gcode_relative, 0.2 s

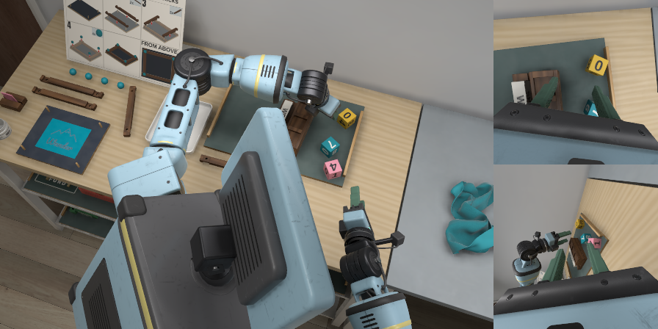R 527 111 185, 45 83 -34, 23 -47 -85, 42. L 595 433 104, 37 17 -91, 49 -87 3, 66. Base. Camera 112 -260 1295, 15 45 -88, 94 -35 -2

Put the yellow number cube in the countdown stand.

T2 G91 G1 X29.8 Y-12.4 Z-5.6 A3.7 B-5.7 C-4.5 S65.8
